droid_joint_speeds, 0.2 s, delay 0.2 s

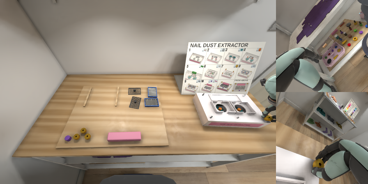R joints 91 100 -104 97 109 -106 170, 396 -591 881, 0 0 -100, -46 -89 0, 16, tips 14 24 104, 20 53 105, 5 54 105. L joints -37 25 -17 82 39 9 -22, 70 331 470, 0 0 -100, -100 0 0, 81, tips 13 10 103, 18 -89 104, 3 -89 105. Torso joints 192. Base. Head 0 38. Camera 175 -2 1309, 66 0 -75, 0 -100 0

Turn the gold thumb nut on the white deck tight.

[0.08, -0.03, -0.11, -0.01, 0.03, -0.03, 0.03, 0.98, 0.000, 0.000, 0.000, 0.000, 0.000, 0.000, 0.000, 0.000, 0.000, 0.00, 0.00, 0.00, 0.00, 0.00, 0.01, 0.00, 0.00, 0.000, 0.000, 0.000, 0.000, 0.000, 0.000, 0.000, 0.000, 0.000, 0.000, 0.000, 0.000, 0.00, 0.00, 0.00]
